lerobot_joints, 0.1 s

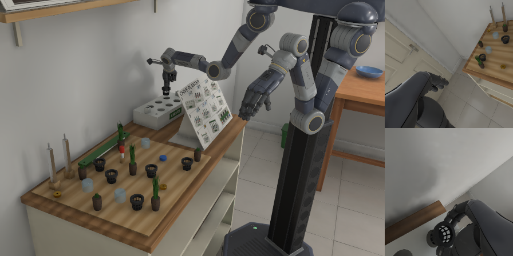R joints 60 37 15 52 -40 -67 61, 208 -736 141, 0 1 -100, -58 -82 -1, 44, tips 15 16 124, 24 75 125, 6 75 125, -10 43 56, -22 41 51. L joints -13 26 1 126 -8 -115 5, 428 145 385, 0 0 -100, -100 0 0, 96, tips 15 12 123, 21 -106 124, 4 -106 125, -13 -107 122, -28 -104 102. Torso joints 835. Base. Camera 1225 860 835, -54 -71 -45, -81 58 5
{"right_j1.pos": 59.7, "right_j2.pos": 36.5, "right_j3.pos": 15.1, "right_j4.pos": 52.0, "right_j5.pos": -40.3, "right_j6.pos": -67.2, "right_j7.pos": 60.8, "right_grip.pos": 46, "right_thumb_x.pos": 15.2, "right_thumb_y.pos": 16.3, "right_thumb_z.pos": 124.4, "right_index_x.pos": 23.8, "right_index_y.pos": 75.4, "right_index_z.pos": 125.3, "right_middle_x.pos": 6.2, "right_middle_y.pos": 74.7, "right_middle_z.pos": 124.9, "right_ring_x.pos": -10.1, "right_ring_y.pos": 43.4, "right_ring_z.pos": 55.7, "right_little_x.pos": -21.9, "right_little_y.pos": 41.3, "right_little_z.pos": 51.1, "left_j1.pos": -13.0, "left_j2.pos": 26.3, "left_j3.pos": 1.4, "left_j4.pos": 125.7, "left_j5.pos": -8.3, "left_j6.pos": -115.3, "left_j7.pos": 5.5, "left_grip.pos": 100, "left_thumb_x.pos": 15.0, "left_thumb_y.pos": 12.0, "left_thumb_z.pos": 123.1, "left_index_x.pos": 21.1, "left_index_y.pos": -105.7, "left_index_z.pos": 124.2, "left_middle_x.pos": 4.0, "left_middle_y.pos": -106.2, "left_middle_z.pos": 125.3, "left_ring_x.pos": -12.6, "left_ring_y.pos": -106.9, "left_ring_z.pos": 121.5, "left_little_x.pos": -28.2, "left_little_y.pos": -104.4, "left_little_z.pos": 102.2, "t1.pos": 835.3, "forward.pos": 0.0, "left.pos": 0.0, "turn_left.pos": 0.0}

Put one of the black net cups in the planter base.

{"right_j1.pos": 60.0, "right_j2.pos": 36.7, "right_j3.pos": 15.0, "right_j4.pos": 50.5, "right_j5.pos": -41.3, "right_j6.pos": -66.4, "right_j7.pos": 62.4, "right_grip.pos": 30, "right_thumb_x.pos": 16.0, "right_thumb_y.pos": 25.2, "right_thumb_z.pos": 123.5, "right_index_x.pos": 23.4, "right_index_y.pos": 70.3, "right_index_z.pos": 124.6, "right_middle_x.pos": 6.2, "right_middle_y.pos": 71.9, "right_middle_z.pos": 124.3, "right_ring_x.pos": -10.2, "right_ring_y.pos": 43.7, "right_ring_z.pos": 55.5, "right_little_x.pos": -21.4, "right_little_y.pos": 40.9, "right_little_z.pos": 51.5, "left_j1.pos": -13.0, "left_j2.pos": 26.3, "left_j3.pos": 1.5, "left_j4.pos": 125.7, "left_j5.pos": -8.3, "left_j6.pos": -115.3, "left_j7.pos": 5.4, "left_grip.pos": 100, "left_thumb_x.pos": 15.0, "left_thumb_y.pos": 12.0, "left_thumb_z.pos": 123.1, "left_index_x.pos": 21.1, "left_index_y.pos": -105.7, "left_index_z.pos": 124.2, "left_middle_x.pos": 4.0, "left_middle_y.pos": -106.2, "left_middle_z.pos": 125.3, "left_ring_x.pos": -12.6, "left_ring_y.pos": -106.9, "left_ring_z.pos": 121.5, "left_little_x.pos": -28.2, "left_little_y.pos": -104.4, "left_little_z.pos": 102.2, "t1.pos": 835.3, "forward.pos": -0.2, "left.pos": -0.1, "turn_left.pos": 0.0}
